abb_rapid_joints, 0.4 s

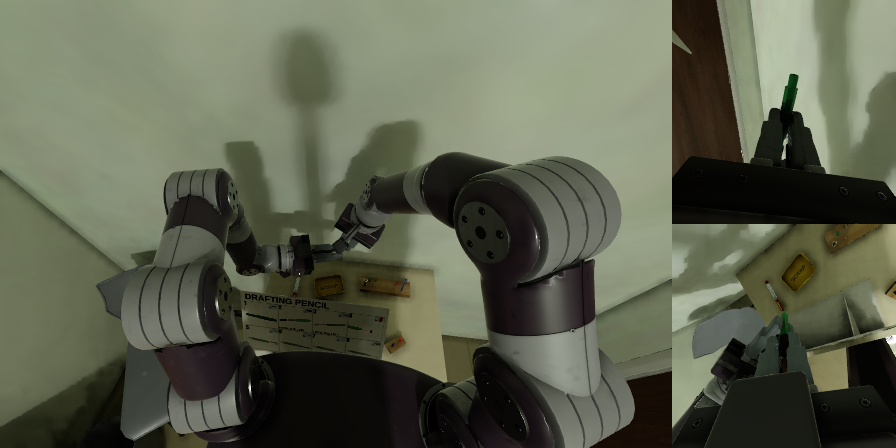R joints -27 9 21 106 23 29 28, 407 33 421, 16 30 -94, -31 -89 -33, 12. L joints 15 23 52 100 -84 -77 -10, 413 59 363, 36 -91 -21, 92 30 26, 12. Torso joints 862. Base. Camera 18 10 972, 63 8 -78, 13 -99 0
T_ROB_R: MoveAbsJ [-26.6,8.9,20.8,106.4,23.1,29.3,27.9], vmax, fine, tool0;
T_ROB_R: g_MoveTo 12.0;
T_ROB_L: MoveAbsJ [15.0,23.3,51.9,100.2,-84.5,-77.3,-10.5], vmax, fine, tool0;
T_ROB_L: g_MoveTo 11.6;
Set_torso [861.9];
Set_base [0.0,0.0,0.0];

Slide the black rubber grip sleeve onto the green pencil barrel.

T_ROB_R: MoveAbsJ [-27.1,10.2,22.0,106.0,24.6,27.1,26.6], vmax, fine, tool0;
T_ROB_R: g_MoveTo 8.5;
T_ROB_L: MoveAbsJ [15.0,23.2,52.0,100.3,-84.4,-77.3,-10.6], vmax, fine, tool0;
T_ROB_L: g_MoveTo 0.0;
Set_base [-0.1,0.0,0.0];
